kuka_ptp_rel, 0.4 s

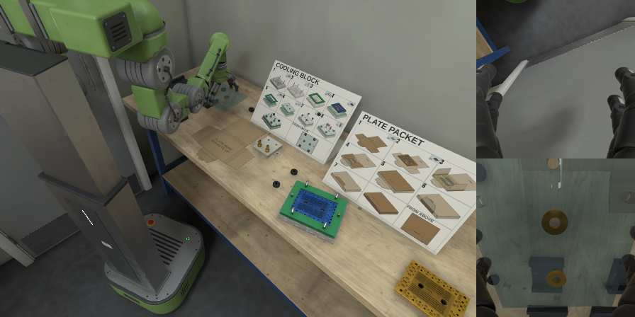R joints -3 2 63 47 122 145 -35, 553 -169 110, 1 0 -100, -94 33 -1, 126, tips 19 -85 139, 18 86 139, -18 86 139, -18 -86 139. L joints 80 -2 -8 124 64 -153 -61, 134 489 -9, 0 0 -100, -70 71 0, 126, tips 18 74 147, 18 -74 147, -18 -74 147, -18 74 147. Torso joints 752. Base. Camera -447 -696 832, 64 28 -71, 41 -91 0

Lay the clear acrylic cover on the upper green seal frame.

R: PTP_REL {A1 10.47, A2 -11.81, A3 14.02, A4 -0.38, A5 -3.98, A6 4.69, A7 -16.34}
L: PTP_REL {A1 -0.07, A2 0.01, A3 0.00, A4 -0.02, A5 -0.03, A6 0.01, A7 0.05}
